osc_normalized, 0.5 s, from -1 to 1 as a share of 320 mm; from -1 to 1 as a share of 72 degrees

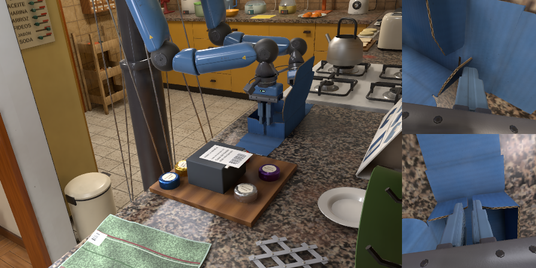R 475 -86 61, 0 0 -100, -100 -1 0, 14. L 499 150 31, 24 -51 -83, 5 86 -51, 0. Base. Camera 921 -1085 542, -52 74 -43, 83 55 -8

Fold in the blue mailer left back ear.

[0.000, 0.000, 0.000, 0.000, 0.000, 0.000, 0.65, 0.003, -0.166, 0.001, 0.121, -0.053, 0.027, 0.98, 0.000, 0.000, 0.000]
